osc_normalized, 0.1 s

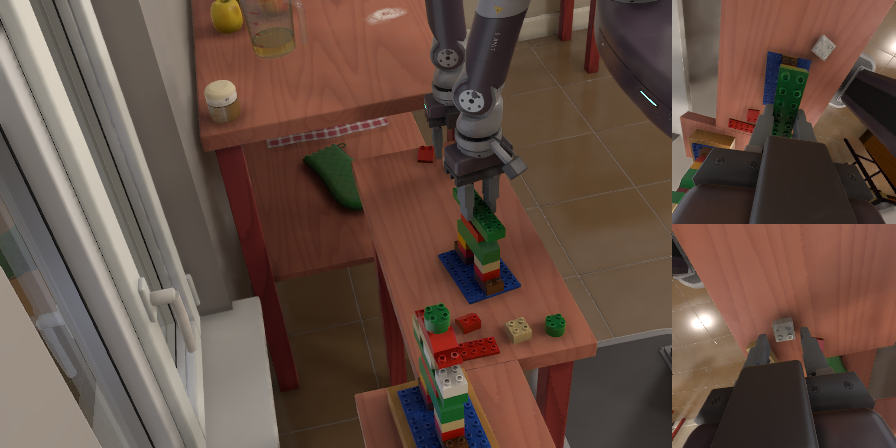R 345 -295 810, 0 0 -100, 100 -5 0, 45. L 379 3 909, 0 0 -100, -98 -18 0, 30. Base. Camera 656 958 1759, -3 -75 -65, -98 15 -12

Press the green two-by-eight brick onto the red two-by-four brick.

[0.000, 0.000, 0.000, 0.000, 0.000, 0.000, 0.04, 0.000, 0.002, -0.017, 0.000, 0.000, 0.000, 1.00, 0.000, 0.000, 0.000]
